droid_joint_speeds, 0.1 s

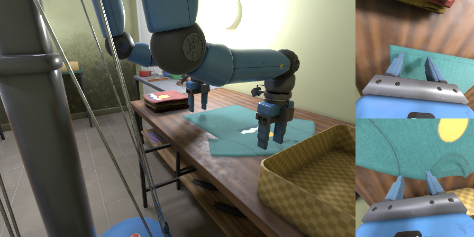R joints -3 2 85 0 -87 93, 444 -198 38, 1 0 -100, 100 -1 1, 57. L joints -4 2 85 0 -87 -86, 444 190 37, 0 0 -100, 100 0 0, 57. Torso joints 792. Base. Camera -56 -548 324, 44 82 -35, 88 -48 -2

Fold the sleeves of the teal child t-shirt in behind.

[0.00, 0.02, -0.06, 0.00, 0.05, 0.00, 0.39, 0.00, 0.02, -0.07, 0.00, 0.05, 0.00, 0.39, -0.001, 0.000, 0.000, 0.00]
